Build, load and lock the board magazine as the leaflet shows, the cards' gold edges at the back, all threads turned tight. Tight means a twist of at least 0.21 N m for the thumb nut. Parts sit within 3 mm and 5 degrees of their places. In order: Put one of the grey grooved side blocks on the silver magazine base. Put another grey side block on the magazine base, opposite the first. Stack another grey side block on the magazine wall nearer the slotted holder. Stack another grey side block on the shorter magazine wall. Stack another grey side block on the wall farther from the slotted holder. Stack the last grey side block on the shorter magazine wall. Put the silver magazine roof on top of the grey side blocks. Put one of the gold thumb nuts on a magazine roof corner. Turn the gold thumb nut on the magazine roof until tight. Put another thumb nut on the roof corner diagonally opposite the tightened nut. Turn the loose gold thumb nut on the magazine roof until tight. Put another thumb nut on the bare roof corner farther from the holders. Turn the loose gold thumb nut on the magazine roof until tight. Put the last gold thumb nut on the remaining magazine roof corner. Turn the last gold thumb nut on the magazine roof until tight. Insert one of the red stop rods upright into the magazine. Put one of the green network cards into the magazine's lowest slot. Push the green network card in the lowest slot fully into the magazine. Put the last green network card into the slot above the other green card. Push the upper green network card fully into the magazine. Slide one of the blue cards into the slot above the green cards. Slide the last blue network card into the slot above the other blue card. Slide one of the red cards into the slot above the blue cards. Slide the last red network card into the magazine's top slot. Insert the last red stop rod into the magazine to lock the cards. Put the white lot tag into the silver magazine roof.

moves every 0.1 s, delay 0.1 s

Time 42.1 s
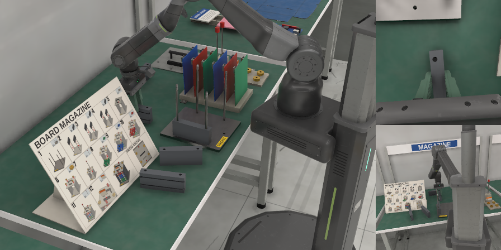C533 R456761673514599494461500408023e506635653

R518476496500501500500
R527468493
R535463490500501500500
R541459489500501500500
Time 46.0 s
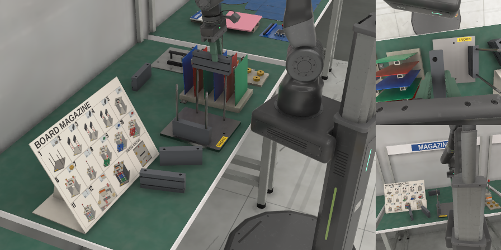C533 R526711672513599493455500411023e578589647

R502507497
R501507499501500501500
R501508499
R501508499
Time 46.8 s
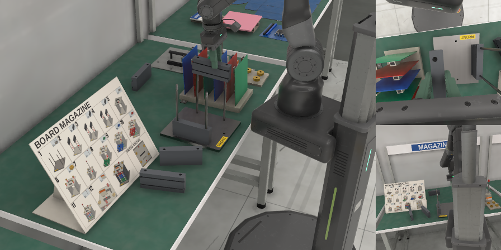C533 R526718672512599496455502411023e574590647

hold
R500508501499500500500
R500518501498500499500
R500529501
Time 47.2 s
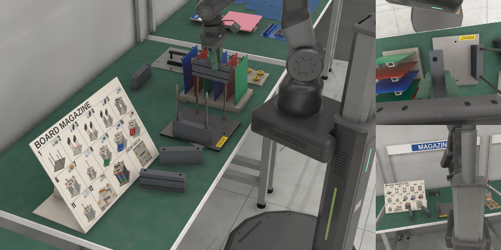C533 R526720672512599495456501410023e571590648

R500537501
R500542500
R501544500
R501544500
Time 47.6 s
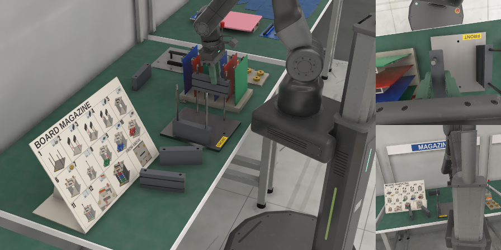C533 R526736672514599493455500411023e554596652

R501542500
R501535500
R501527500
R501518500
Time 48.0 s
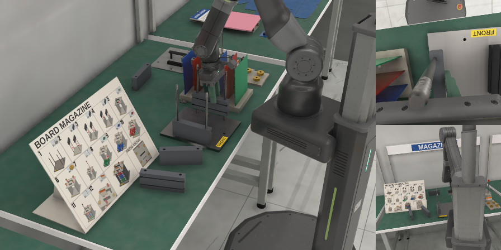C533 R526755672514599493455500411023e534607656

R501511500500500500527
R501505500
hold
hold
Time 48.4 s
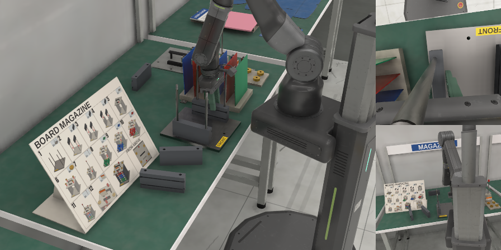C533 R526761672514599493455500410038e528612658

hold
hold
hold
R501490500
R501478500
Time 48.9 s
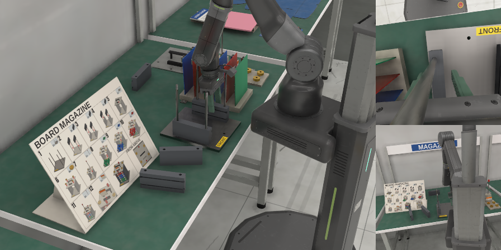C533 R526761672514599493455500411050e528612658

R501464500
R501454500
R501446501500501500500
R499442502500502500500
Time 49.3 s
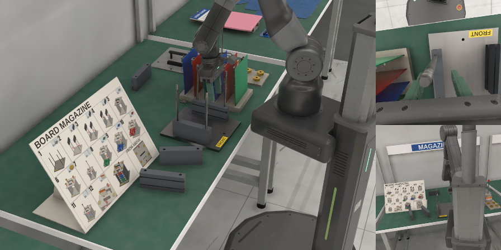C533 R526746672513599494455500410050e543602654

R493443507500505500500
R485448512501509500500
R475460520502514500500
R468472527502519501500
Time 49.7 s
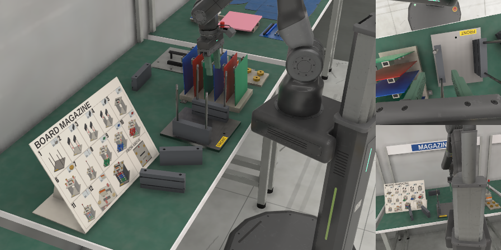C533 R523722675512599493448501414050e566592650

R460485534503523501500
R456497538503525501500
R454507540503526501500
R455514541503526501500
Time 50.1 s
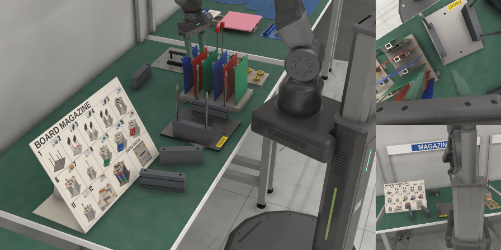C533 R506714689509599494423503436050e559594656

R457520541503525501500
R458524541503525502500
R460527541503524502500
R461528540503523502500
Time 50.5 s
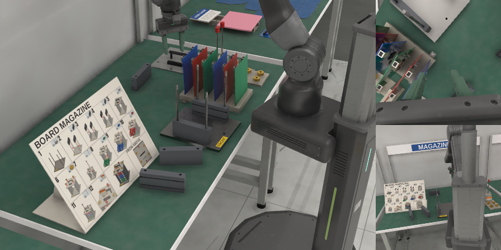C533 R486722707506600495404504471050e541605667

R462530539503522502500
R463532538503521502500
R464534538503521502500
R466534537502521502500
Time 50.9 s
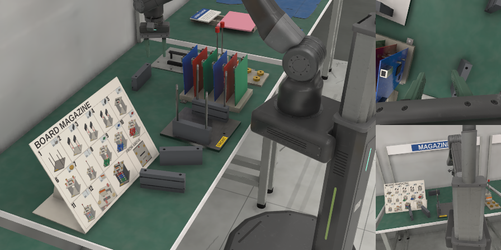C533 R469735725503600497400503505050e525622679

R470534532502518502500
R475532526502514502500
R483527516502510501500
R492520509501505501500
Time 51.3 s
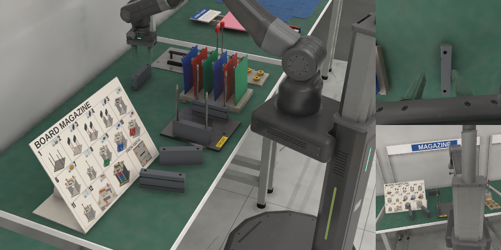C533 R455750739501600499405501532050e514641689

R497510503
hold
hold
hold
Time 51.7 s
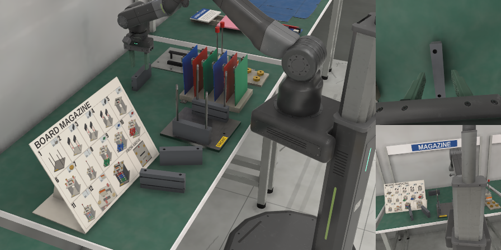C533 R453756742500600500407500536050e511646690

hold
R501505499
R500512498500501500500
R500517499
R501517500
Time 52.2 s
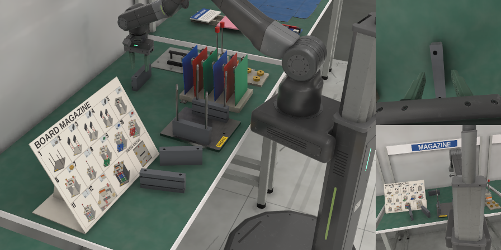C533 R453759741500600500407500537050e510648691

R501516500
R501512499
R501506499
hold
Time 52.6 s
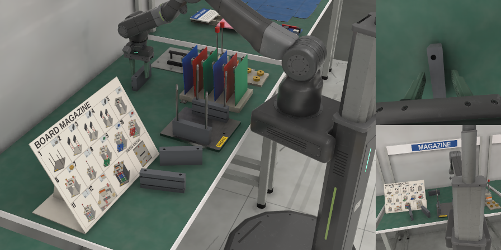C533 R452766741500600500407500537050e509652692

R501499500
R501499500500500500460
R501499500500500500460
R501499500500500500460
R501499500500500500460
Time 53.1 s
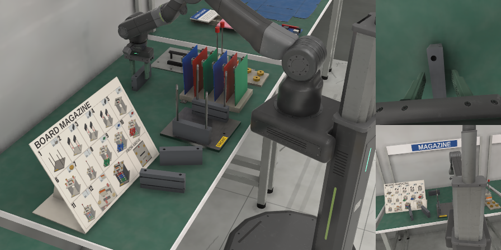C533 R452766741500600500407500537042e508653692

R501499500500500501476
hold
hold
hold
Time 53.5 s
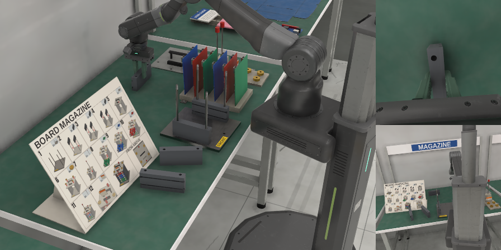C533 R452766742499600500407499537024e509652692

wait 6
R501489499
R503478498500499500500
R509466494500495500500
R517457489500490500500
R524451484500485500500
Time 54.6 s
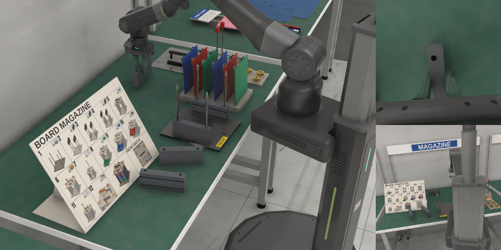C533 R454758740499600500406500534024e511646690

R529450481500482499500
R532451479500480499500
R534452477500479500500
R536454475500479500500
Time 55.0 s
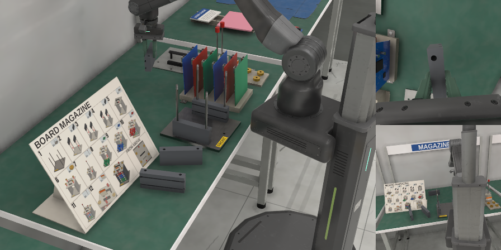C533 R466737733500600500400500508024e523625683

R537456474500478499500
R538460472500477499500
R540464470500477500500
R542469467500476500500
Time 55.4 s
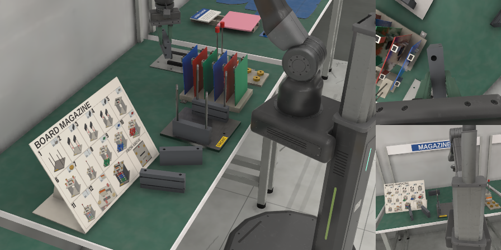C533 R482718721499600500403500475024e541607672

R543475464500475499500
R544484461500476499500
R545492459500476500500
R545498458500477500500
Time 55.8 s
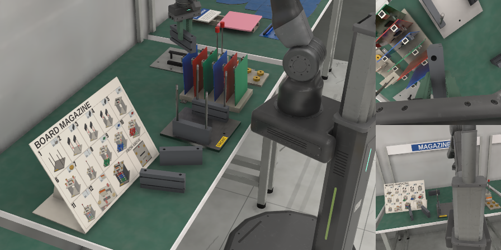C533 R500708706499600501419500442024e560595660

R544502458500478499500
R540504460500480499500
R534504465499482500500
R524504474499487500500
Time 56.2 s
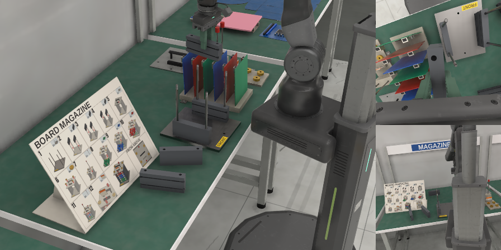C533 R519708688500600501443501418024e578589649

R514504483500493500500
R506503492500497500500
hold
R500499500
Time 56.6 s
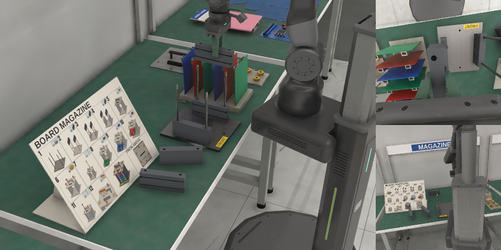C533 R527710679499600501455500411024e586588646

hold
hold
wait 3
R499500500
hold
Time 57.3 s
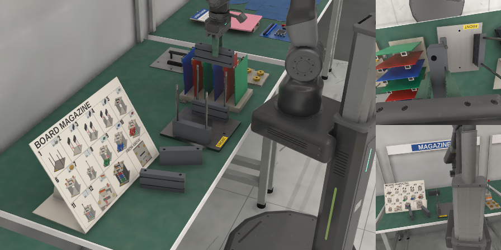C533 R527710679499600500454500411024e586588646

hold
hold
R499500493
R496501486500499500500
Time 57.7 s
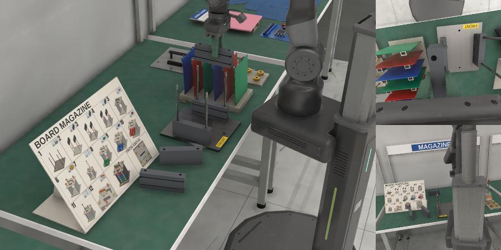C533 R526710679499600500454500411024e585588646

R496503485
R497504489
R498506494
R500507498
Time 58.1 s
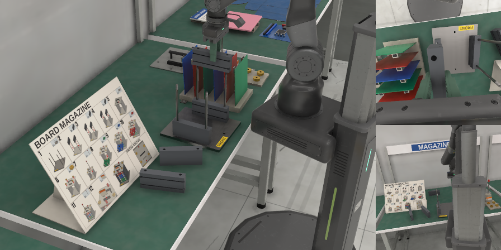C533 R524712673499600500455500411024e584588645

hold
hold
hold
R501503499503500500500
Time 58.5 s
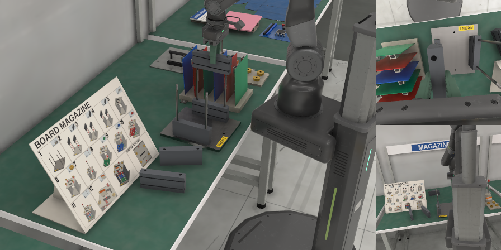C533 R524714673499600500455500411024e583588646

R501506497505500501500
R501507497504500502500
R502507499
R502507499
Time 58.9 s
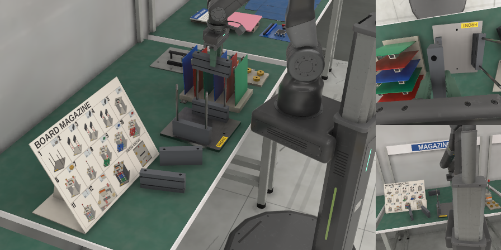C533 R524716673497600507455505411024e582588645

R502508499
R501509500497500498500
R501510501495500498500
hold
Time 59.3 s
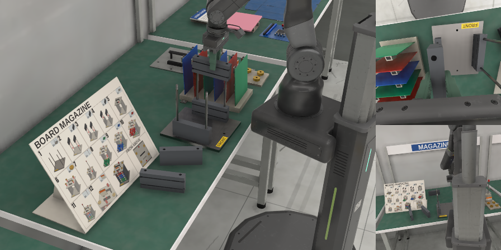C533 R524720673499600503455502411024e578589646

R501501500
hold
hold
R501510500499500499500
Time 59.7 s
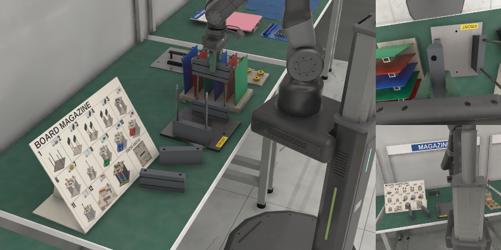C533 R524721673499600502455501411024e576589647

R501522501498500499500
R501535501
R501543500
R501543500
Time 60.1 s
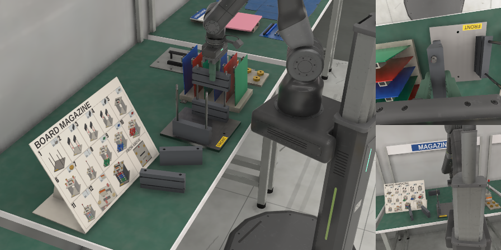C533 R524733673500600500455500411024e565592649

R501536500
R501524500
R501515500500500500526
R501507500
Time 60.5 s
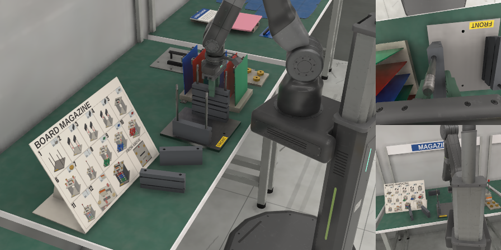C533 R524747673500600500455500411024e545600653

hold
R502503500
hold
R500500500500500500474
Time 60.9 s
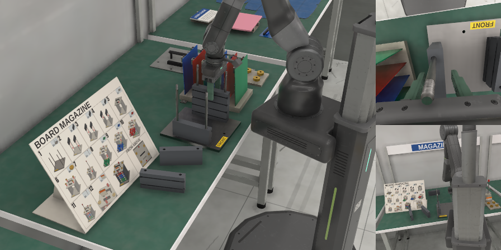C533 R524748673500600500455500411050e543601653

hold
hold
R501499500
hold
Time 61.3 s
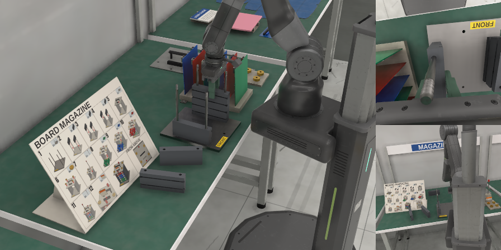C533 R524748673500600500455500411024e543601653

R501495500500500500526
R501486500
R501479499
R500477497
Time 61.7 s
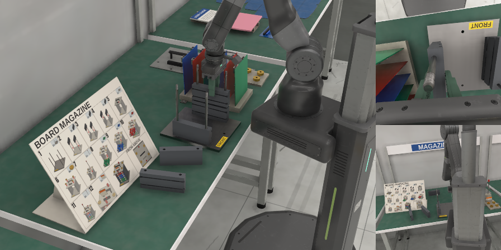C533 R524745673500600500455500411037e546600652

R495479491500498500500
R487483479500495500500
R480487466500493500500
R475490456500491500500
